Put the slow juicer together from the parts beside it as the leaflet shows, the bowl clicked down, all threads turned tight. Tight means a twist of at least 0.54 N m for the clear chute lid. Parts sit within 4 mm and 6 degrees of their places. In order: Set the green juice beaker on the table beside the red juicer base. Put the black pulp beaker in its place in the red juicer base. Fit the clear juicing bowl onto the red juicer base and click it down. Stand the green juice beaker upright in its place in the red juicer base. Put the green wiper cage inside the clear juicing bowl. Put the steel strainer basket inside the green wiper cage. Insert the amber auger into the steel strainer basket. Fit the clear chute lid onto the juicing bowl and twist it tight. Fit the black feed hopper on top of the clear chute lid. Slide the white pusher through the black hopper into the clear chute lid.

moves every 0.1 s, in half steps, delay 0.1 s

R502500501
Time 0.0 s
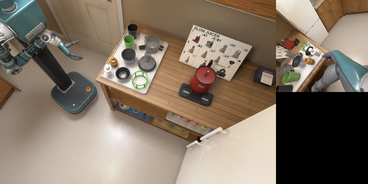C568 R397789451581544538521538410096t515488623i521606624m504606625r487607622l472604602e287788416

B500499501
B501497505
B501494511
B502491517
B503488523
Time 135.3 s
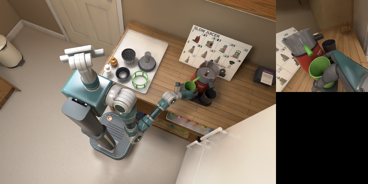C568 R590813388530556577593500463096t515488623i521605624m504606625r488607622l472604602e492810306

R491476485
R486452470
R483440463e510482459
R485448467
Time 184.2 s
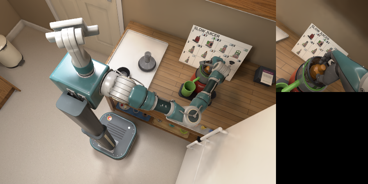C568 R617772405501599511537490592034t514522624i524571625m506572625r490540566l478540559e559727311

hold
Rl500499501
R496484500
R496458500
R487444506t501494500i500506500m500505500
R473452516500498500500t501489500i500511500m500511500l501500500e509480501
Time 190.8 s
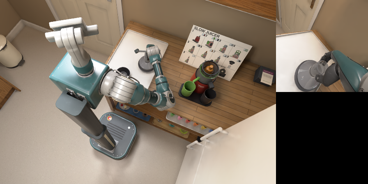C568 R520798448496600501505500600042t516517625i524575626m506573625r491541557l479540552e539758342

R553422484500498500500t502531491i498482496m500485495
R571426479500496500500t502534490i498482496m500484495r499501499l500501499
R580428475499496502500t502536489i498480495m500483494r500502499
R582428472499496502500t502538488i498479495m500482494
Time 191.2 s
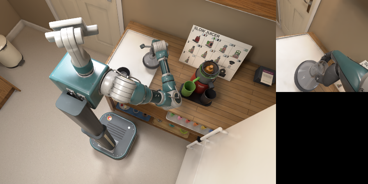C568 R533783444496600500503500600041t516517624i524575626m506573625r490542556l478542551e548749338

R581428469500496500500
R581428469t503537488
R580428468500496500500t503536489i498480495m500483494
R581428466t503534489i498481495
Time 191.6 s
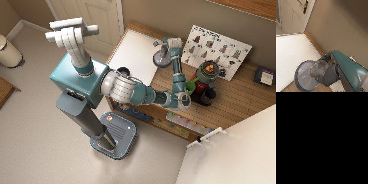C568 R550768438496600501501500600041t515517624i524574626m506573625r490543556l478542551e556739333

R582428464500496500500
R580428463500496500500t503533491i497482496m500484495
R579428462500496500500
R577428461500496500500
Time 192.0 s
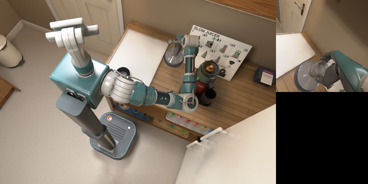C568 R565756431496600500498499600041t515517624i525574626m506573625r490543556l478542551e560731329

R578430459498496499500
R579432458498496499500t503531492i498483496m500485495
R580436456500496500500
R582442453500496500500
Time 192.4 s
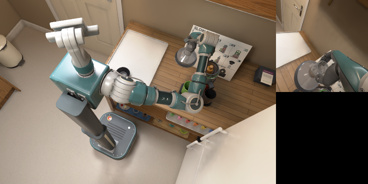C568 R585740422496600500495500600042t515517624i524574626m506573626r490543556l478542551e563722327

R584452447500496500500
R585462445500496500500
R589474443500496500500t503532491
R587490442498496499500
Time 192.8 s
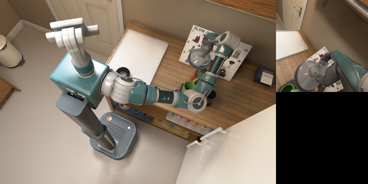C568 R601732413496600500492499600042t515517624i524574626m506573626r490543556l478542551e565717327

R580510444498496499500
R568524449t504533491i497482496
R548526462501498498500
R523514479
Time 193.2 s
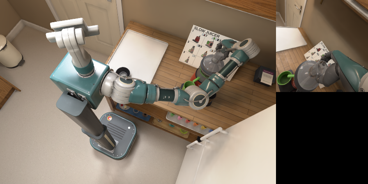C568 R618733401495600500490500599041t515517624i524574626m506573626r490543556l478542551e566713330

R505504492
R497498498498500499500
hold
hold
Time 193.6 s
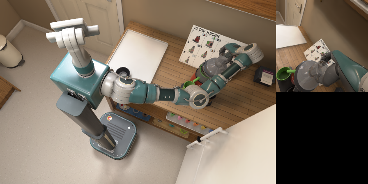C568 R622735399496600500489500599042t515517624i524574626m506573626r490543556l478542551e566713331

hold
hold
hold
R492496497
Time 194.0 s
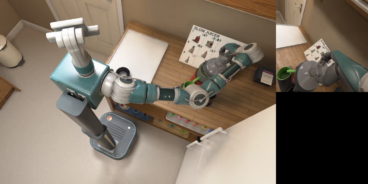C568 R622735399496600500489500599042t515517624i524574626m506573626r490543556l478542551e566713331

hold
hold
hold
R491500511
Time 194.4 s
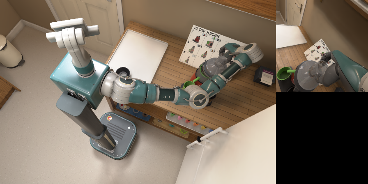C568 R622735398496600500489500599042t515517624i524574626m506573626r490543556l478542551e566713330

R487502525503500499500
R482504531
R483506527
R489514514t502533490
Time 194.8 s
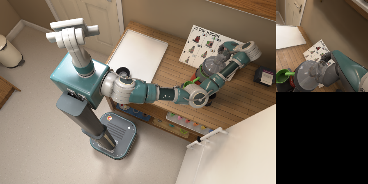C568 R620736404496600501489499599042t515517624i524574626m506573626r490543556l478542551e566714333

R492522505
R496530500
R497536498
R497540498
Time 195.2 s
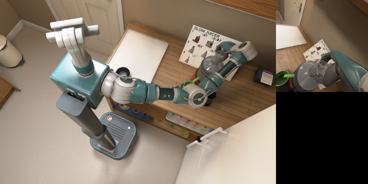C568 R620742405496600501489499599041t515517624i524574626m506573626r490543556l478542551e565717333

R494536498
R494528498
R495520497
hold
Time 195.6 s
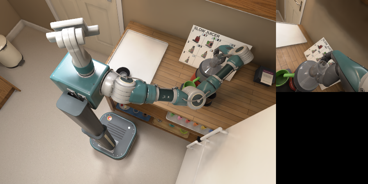C568 R619749405496600501489499599041t515517624i524574626m506573626r490543556l478542551e564720332

hold
hold
R497500498500516500500e498496480
R497504498500532500500
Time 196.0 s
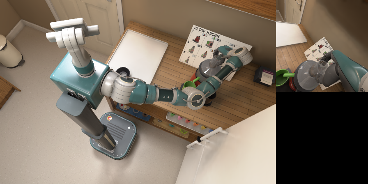C568 R620750405496600501489499599041t515517624i524574626m506573626r490543556l478542551e564720332

R496504495501542498500
R499506494500542500500
R499506494500542500500t504533491i498481495m500484494
R499508494498542499500
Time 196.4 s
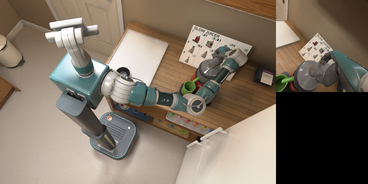C568 R619751405496600503515498599041t514518624i524575626m506573626r490543556l478542551e564720323

R499508494498542499500
R499506494498542499500
R499506494500542500500
R499506494500540500500t504534490m499483494
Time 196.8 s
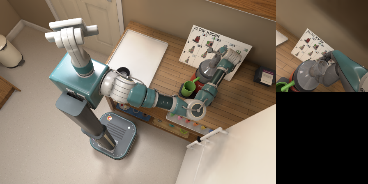C568 R619751405497600504542498590041t514517624i525574626m507573625r490543556l478542551e563718316

R499506494500526500500
Rt504534490
Ri497480495
hold
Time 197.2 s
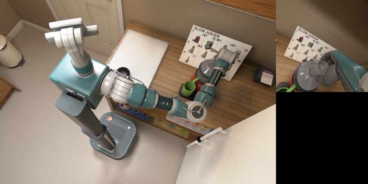C568 R619751405498600505558497581041t515517624i525574626m506573625r490543556l478542551e563717314

R498506496498504499500
R498506496497516501500
R498506496497532501500
R496506495498540499500
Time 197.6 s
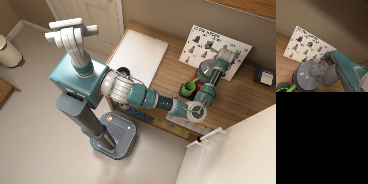C568 R619751405498600504562498579041t515517624i525574626m506573625r490543556l478542551e563717314

R496506495498542499500
R496506495498542499500
R496506495498542499500
R496506495498542499500
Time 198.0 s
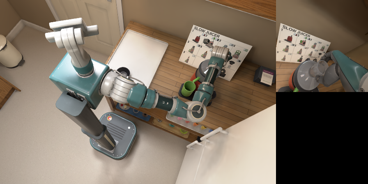C568 R619751404499600505581498558041t515517624i525574626m506573625r490543556l478542551e563718314

R496504495498542499500
R496504495498542499500
R496504495500540500500t507534490
R496504495499528502500
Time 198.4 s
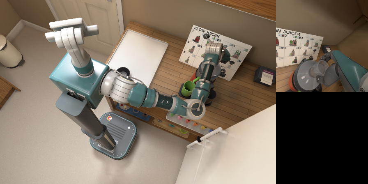C568 R619751404501600505594498533041t512518624i525574626m507573625r490543556l478542551e563721318

Rt510533491i496481495
hold
R497504493
R497504493498506499500t511532491i496481495m499483494
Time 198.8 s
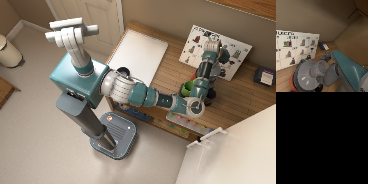C568 R619751404500600505597498522041t512518624i525574626m507573625r490543556l478542551e563722320

R496504495498520499500
R495504497498534499500
R494504498497542501500t511533491i496480495
R494504498497544501500
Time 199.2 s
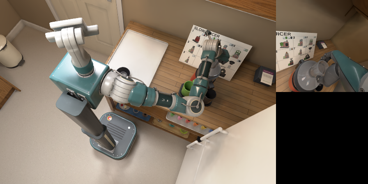C568 R619751404501600505599498512041t512517624i525574626m507573625r490543556l478542551e562723323

R494504498498546499500
R493504496500542500500t515533491
R493504496499530502500
hold
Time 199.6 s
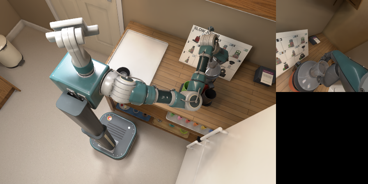C568 R619751405503600505599498484041t510518624i525574626m507574625r490543556l478542551e562726331

Rt517533491
hold
hold
R494504494497512501500t518533491
R493502493497520501500
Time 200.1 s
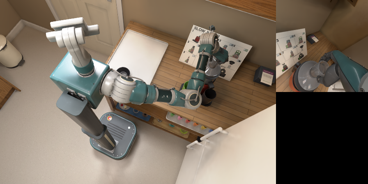C568 R619751405503600504598498480041t511518624i525573626m507574625r490543556l478542551e562727333

hold
R493502493500512500500
Rt518533490
hold
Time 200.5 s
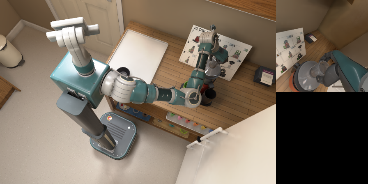C568 R618751405503600504596498474041t512518624i526573626m507575625r490543556l478542551e562727334

R493502493499504502500
R495498492499492502500
R495494492499480502500t514525494i496485496m499485495
R494492494499484502500t504509499i498495499m500495499
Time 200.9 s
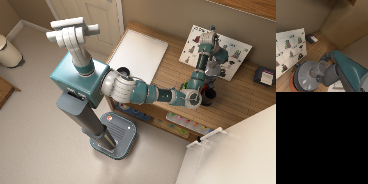C568 R618751405503600504598498483042t516517624i526574626m507574625r490543556l478542551e562726331

Rt497500500i500501500m500501500
Rt496499500m500502500
Rt497499500i500501500m500502500
Rt498498500i500501500m500502500
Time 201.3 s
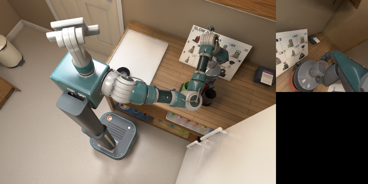C568 R618751404502600504599499485046t513516625i526577626m507577626r490543556l478542551e562726330

Rt500495500i499504500m500505500r500499501l500499501
Rt501492499i498510499m500510499r500499502
Ri498509499m499507499r500498506l501498505
Rt502497500i499504500m499503500r500499504l501499504
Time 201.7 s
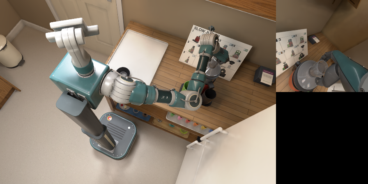C568 R618750404502600504599499485060t513510624i525584625m507585625r490542557l478541552e562726331

Rl501499506
Rr500498503
Rr500498503l500499503
Ri499499500r500499503
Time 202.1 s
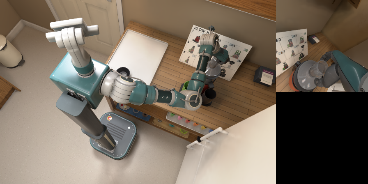C568 R618751404502600504599499485063t515508624i524586626m506586626r490540563l479539558e562726331

Rl500500501
hold
Rr500501501
R498498499r500501501
R499500497r500501501
hold
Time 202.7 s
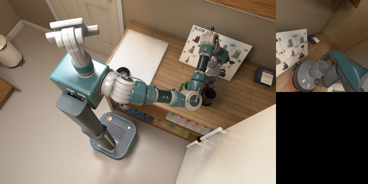C568 R618751404502600504599499485063t515508624i523585626m506586626r490540565l478539559e562726331

hold
hold
R496470500
R496442500
R494426501
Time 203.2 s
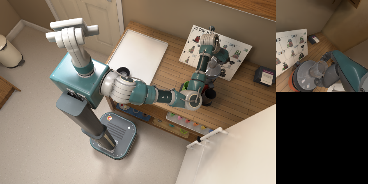C568 R618749404502600504599499485063t515508624i523585626m506586626r490540566l478539559e562726331

R489434502t500503500i500498500m500497500
R472452511502496501500t500509500i500493500m500491500
R451476521504494505500t500512500i500489500m500488500e501496510
R430504531506492509500t500511500i500489500m500488500e496510507
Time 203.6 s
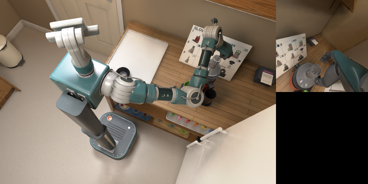C568 R616736405502600504599499485056t515511624i523583626m506582626r490540566l478539559e563722335

R414526538508490510500t500510500i500489500m500494500e491524504
R407542538509486513500t500502500i500494500m500494500
R406548535509484515500t500503500i500496500
R410556533511484516500t500500499m500499500
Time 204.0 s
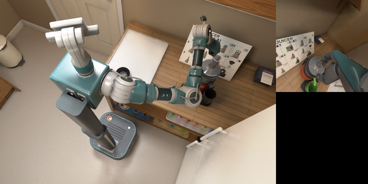C568 R600740413495599510600506493031t515523624i523569626m506570626r490540566l478539559e562726335

R412562530509486515500t501508499i500495499m500497499r500500499l500500499
R415564526509486515500t500501500i500499500m500499500r500500501l501500500
R413566525509486515500t500503500i500498499m500497499r499500500
R412566522508486514500t500499500i500502500m500501500r500500501l500500501
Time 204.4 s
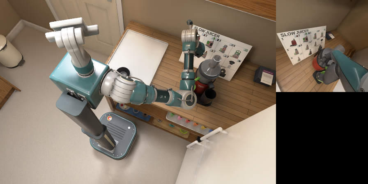C568 R580755420481597516598518506024t515527624i523566625m506567625r490540566l479539559e556737334

R412566520506486516500m500501500e478536490
R412566520506486516500
R411566517506486516500
R409566516506486516500
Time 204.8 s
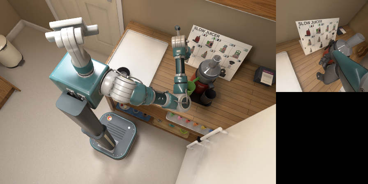C568 R561769425469593518594528517026t515526624i523567625m506567625r490540566l478539560e551745333

R410564514506486516500
R410564511505486515500
R411566510504486517500
R409564509504486517500
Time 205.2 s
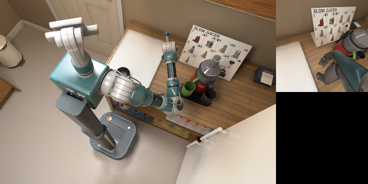C568 R543782428457589517588538527026t515526624i523567625m506567625r490540566l478539560e544754332

R408564508504486517500
R407564505502486515500
R408566503502488515500e467530496
R408564503502488515500
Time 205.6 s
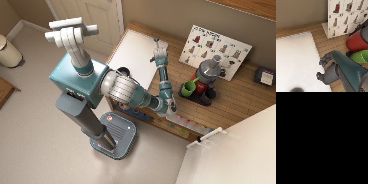C568 R526794430446583514581546536026t515526624i523567625m506567625r490540566l478539560e538759331

R407564500502488515500
R406562499503488514500
R407562498501488513500
R409560497500490512500
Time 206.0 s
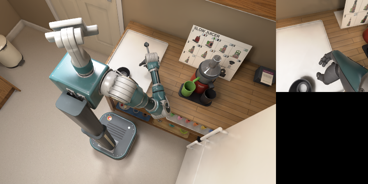C568 R507807430437577510572554543026t515526624i523567625m506567625r490540566l478539560e530766331

R417554497499492509500
R443536497501496506500
R473516497
hold
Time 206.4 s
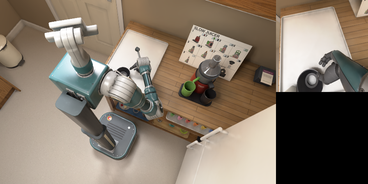C568 R490818430431572506566559547026t515526624i523567625m506567625r490540566l478539560e522770332

hold
R498500499
hold
R494502498
R477518499
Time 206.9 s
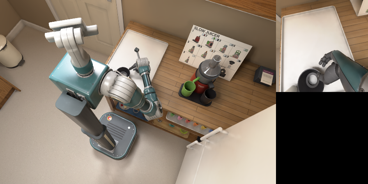C568 R490818430431572507566559547026t515526624i523567625m506567625r490540566l478539560e521771331

R460536500
R456542503
R465534504
R477518502
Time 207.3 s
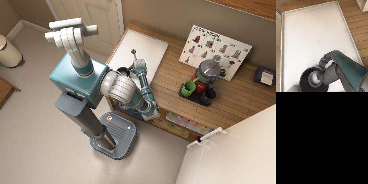C568 R483825430431572506566559547026t515526624i523567625m506567625r490540566l478539560e516773332

R491506499
hold
hold
hold
Rt500501500i500498500m500498500
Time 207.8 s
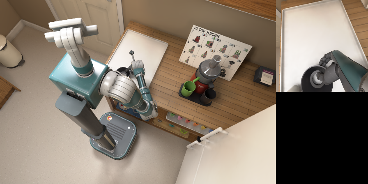C568 R481827430431572507566559547026t515526624i523567625m506567625r490540566l478539560e515774332

Rt500503500i500496500m500495500
Rt500503501i500496500
Rt500503501i500495500m500495500
Rt500504500i500495500m500495500
Rt500505500i500495500m500495500
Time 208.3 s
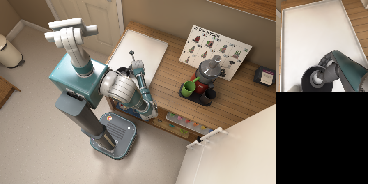C568 R481827430431572507566559547015t515530625i523561625m506561625r490540566l478539560e515774332

Rt500505500i500495500m500495500
Rt500504500i500495500m500495500
Rt499505500i500495500m500495500
Rt499505500i500495500m500495500
